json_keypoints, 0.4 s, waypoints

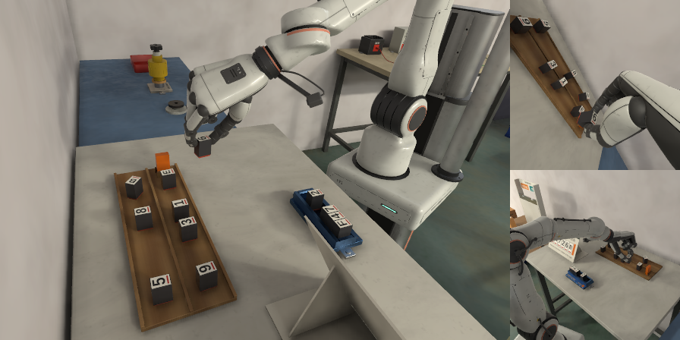R 590 -183 977, 3 -45 -89, 98 -15 12, 11, tips 21 44 176, 22 89 177, 9 63 89, -14 59 80, -31 59 72. Base. Camera 966 332 1316, -61 -58 -54, -72 69 7
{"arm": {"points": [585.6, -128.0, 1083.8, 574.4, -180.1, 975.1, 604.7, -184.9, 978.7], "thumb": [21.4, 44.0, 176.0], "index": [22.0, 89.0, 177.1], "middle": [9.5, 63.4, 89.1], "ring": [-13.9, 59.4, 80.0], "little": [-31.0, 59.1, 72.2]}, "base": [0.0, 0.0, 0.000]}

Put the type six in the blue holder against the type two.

{"arm": {"points": [527.9, -50.4, 1078.5, 515.3, -101.5, 970.2, 534.6, -106.5, 972.2], "thumb": [23.4, 67.4, 168.9], "index": [25.3, 67.8, 170.1], "middle": [9.5, 63.4, 89.0], "ring": [-14.9, 61.3, 79.1], "little": [-30.2, 58.5, 72.9]}, "base": [0.1, 0.2, 0.000]}
